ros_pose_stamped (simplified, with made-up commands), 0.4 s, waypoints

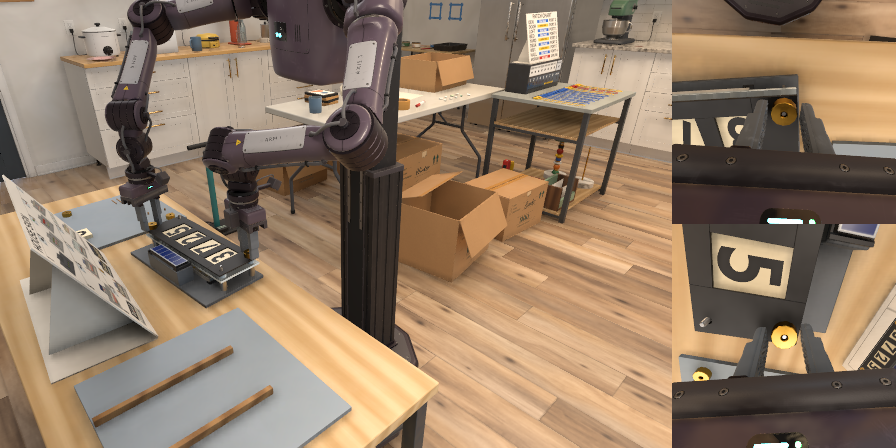R 476 -190 79, 0 0 -100, 89 46 0, 33. L 329 95 80, 0 0 -100, -7 100 0, 33. Base. Camera 689 971 618, -51 -73 -46, -82 58 -1
right_pose: {position: {x: 0.4762, y: -0.1904, z: 0.0790}, orientation: {x: 0.521, y: 0.854, z: 0.000, w: 0.000}}
right_gripper: {position: 0.0333}
left_pose: {position: {x: 0.3290, y: 0.0947, z: 0.0796}, orientation: {x: 0.036, y: -0.999, z: 0.001, w: 0.001}}
left_gripper: {position: 0.0328}
base: {forward: 0.0000, left: 0.0000, turn_left: 0.000}

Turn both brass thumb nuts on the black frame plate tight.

right_pose: {position: {x: 0.4769, y: -0.1902, z: 0.0785}, orientation: {x: 0.522, y: 0.853, z: 0.000, w: 0.000}}
right_gripper: {position: 0.0003}
left_pose: {position: {x: 0.3292, y: 0.0953, z: 0.0793}, orientation: {x: 0.034, y: -0.999, z: 0.001, w: 0.001}}
left_gripper: {position: 0.0011}
base: {forward: 0.0002, left: 0.0002, turn_left: 0.000}
